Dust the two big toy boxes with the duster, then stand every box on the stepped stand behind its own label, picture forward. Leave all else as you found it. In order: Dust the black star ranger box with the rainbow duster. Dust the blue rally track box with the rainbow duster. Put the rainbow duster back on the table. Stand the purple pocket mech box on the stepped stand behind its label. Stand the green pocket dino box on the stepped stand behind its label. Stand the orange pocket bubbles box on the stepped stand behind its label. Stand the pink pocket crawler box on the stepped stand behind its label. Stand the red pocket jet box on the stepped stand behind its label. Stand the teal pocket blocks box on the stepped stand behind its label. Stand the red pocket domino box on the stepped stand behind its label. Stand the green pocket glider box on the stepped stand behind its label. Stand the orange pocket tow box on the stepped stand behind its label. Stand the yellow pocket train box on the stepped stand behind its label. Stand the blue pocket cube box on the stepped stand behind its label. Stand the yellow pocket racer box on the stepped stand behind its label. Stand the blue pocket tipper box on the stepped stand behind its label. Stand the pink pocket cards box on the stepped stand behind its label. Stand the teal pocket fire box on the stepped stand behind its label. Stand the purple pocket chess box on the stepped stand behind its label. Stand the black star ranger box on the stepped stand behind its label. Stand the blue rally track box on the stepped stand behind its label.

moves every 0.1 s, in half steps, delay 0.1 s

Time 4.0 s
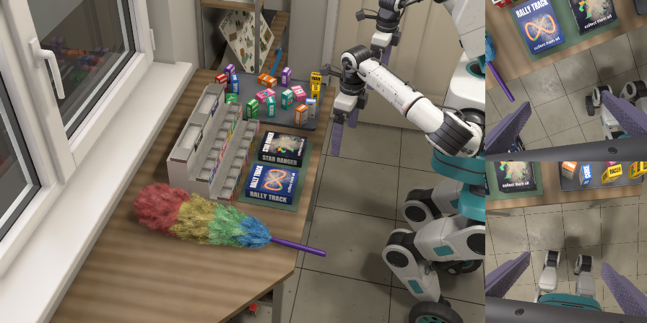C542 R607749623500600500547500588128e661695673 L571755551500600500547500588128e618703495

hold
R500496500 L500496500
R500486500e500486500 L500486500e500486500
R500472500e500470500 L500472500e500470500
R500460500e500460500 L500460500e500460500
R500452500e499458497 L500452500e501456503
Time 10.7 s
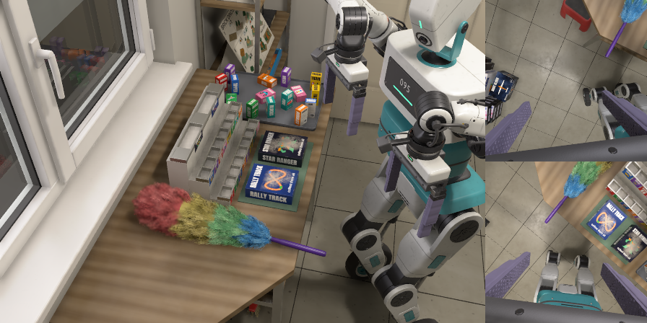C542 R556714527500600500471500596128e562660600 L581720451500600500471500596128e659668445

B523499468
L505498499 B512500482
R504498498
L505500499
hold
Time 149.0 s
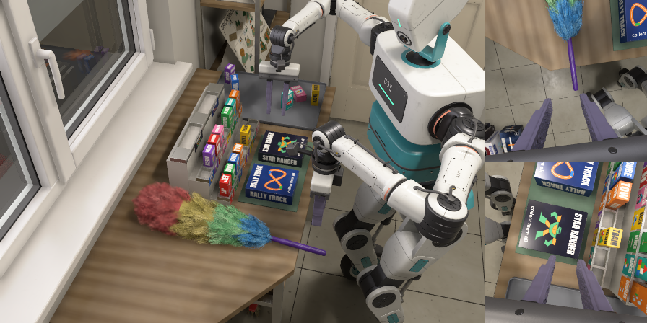C542 R526784622495598479402499518038e581716694 L547768490500600500526500597050e598707435

R572502594501496498500
R572502594501496498500e626490508
R572504594501496498500e626492496
R572504594501496498500e616494485
R571502596501496498500
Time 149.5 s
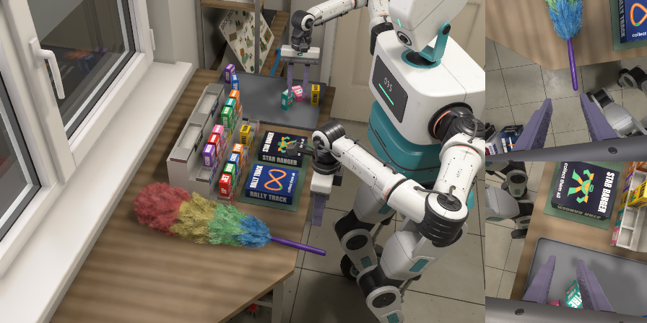C542 R548785651496598479401499515038e617712699 L547768490500600500526500597050e598707435

R568502592501496498500
R561506581501496498500
R549510566e558500477
R531522542501498498500
R514530520
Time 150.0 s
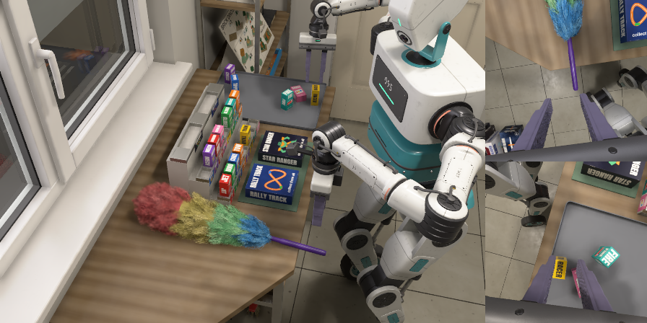C542 R565786674497598479401500512038e641710692 L547768490500600500526500597050e598707435

R505522508
hold
R500500500502500501500
hold
R500502500500500500496
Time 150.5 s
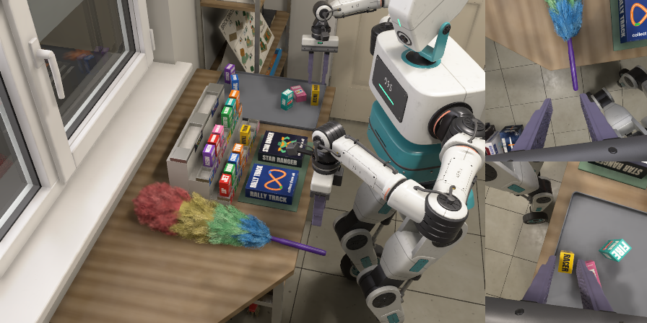C542 R567791676498598479401500511038e642710691 L547768490500600500526500597050e598707435

R500514500
R498528499500498500500
R498538499
R500542500500498500500e492508505
R500538500500498500500e495510504
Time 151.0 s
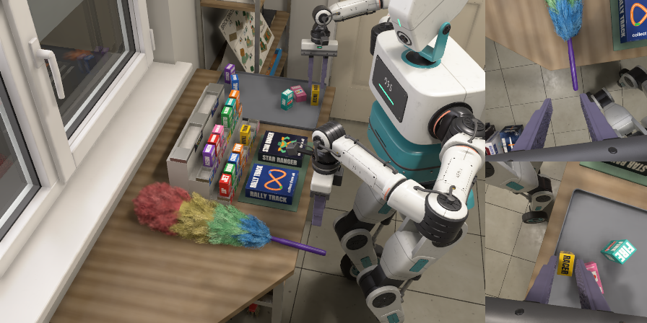C542 R567796676498598479401500510034e640711692 L547768490500600500526500597050e598707435

R500528500
R501514498
hold
R500500500
hold
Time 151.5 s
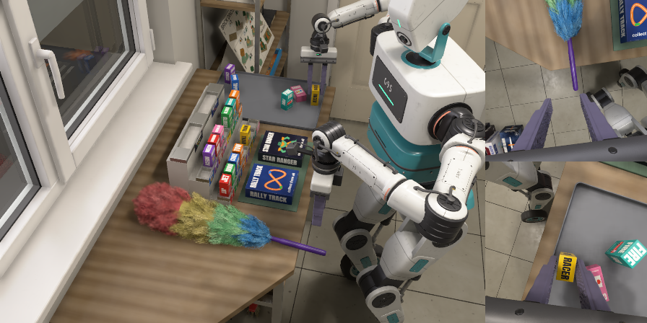C542 R567802676498598479400500509034e639712693 L547768490500600500526500597050e598707435

R500500500500500500497
R500500500500500500496
hold
hold
R500500500500500500497
hold
R500500500500500500497
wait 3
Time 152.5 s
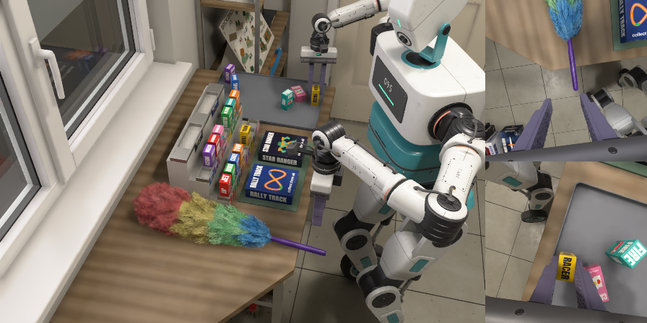C542 R567802676498598479400500509027e639712693 L547768490500600500526500597050e598707435

R500476500
R500450500
R500424500e514494492
R500410500e514496492
R500424500e510496494
